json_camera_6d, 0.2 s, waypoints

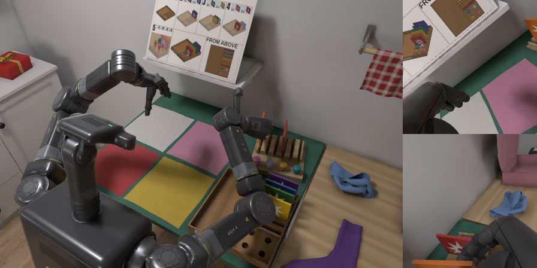R 232 -34 1200, 25 4 97, 95 19 -26, 2, tips 14 36 124, 25 53 126, 6 54 125, -10 42 56, -22 42 51. L -149 -106 1084, 3 74 67, -51 58 -63, 96, tips 15 12 123, 21 -106 124, 4 -106 125, -13 -107 122, -28 -104 102. Base. Camera 956, -3 -74 -67
{"right": {"position": [0.232, -0.034, 1.200], "rotation": [0.192, -0.981, -0.008, 0.949, 0.188, -0.255], "gripper": 0.002, "thumb": [0.014, 0.036, 0.124], "index": [0.025, 0.053, 0.126], "middle": [0.006, 0.054, 0.125], "ring": [-0.010, 0.042, 0.056], "little": [-0.022, 0.042, 0.051]}, "left": {"position": [-0.149, -0.106, 1.084], "rotation": [0.860, 0.324, -0.395, -0.510, 0.585, -0.631], "gripper": 0.096, "thumb": [0.015, 0.012, 0.123], "index": [0.021, -0.106, 0.124], "middle": [0.004, -0.106, 0.125], "ring": [-0.013, -0.107, 0.122], "little": [-0.028, -0.104, 0.102]}, "base": [0.000, 0.000, 0.000]}

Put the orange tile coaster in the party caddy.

{"right": {"position": [0.228, -0.037, 1.165], "rotation": [0.192, -0.981, -0.009, 0.948, 0.188, -0.255], "gripper": 0.000, "thumb": [0.017, 0.051, 0.119], "index": [0.023, 0.046, 0.123], "middle": [0.005, 0.048, 0.122], "ring": [-0.010, 0.042, 0.056], "little": [-0.022, 0.042, 0.051]}, "left": {"position": [-0.149, -0.106, 1.084], "rotation": [0.860, 0.325, -0.395, -0.510, 0.585, -0.630], "gripper": 0.096, "thumb": [0.015, 0.012, 0.123], "index": [0.021, -0.106, 0.124], "middle": [0.004, -0.106, 0.125], "ring": [-0.013, -0.107, 0.122], "little": [-0.028, -0.104, 0.102]}, "base": [0.000, 0.000, 0.000]}
